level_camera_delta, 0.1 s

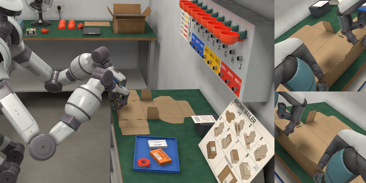R -65 890 1748, -7 99 12, 87 0 49, 0, tips 22 42 152, 25 68 153, 9 56 79. L -82 891 1901, -3 99 -14, -97 0 24, 3, tips 23 -37 153, 25 -64 153, 9 -56 78. Base. Camera 952, 2 41 91, 100 -4 0

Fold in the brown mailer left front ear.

R483502498501498501501t502523491i504479491m500500500 L483502496501501501497t503473491i504520491m500500500 B500500500
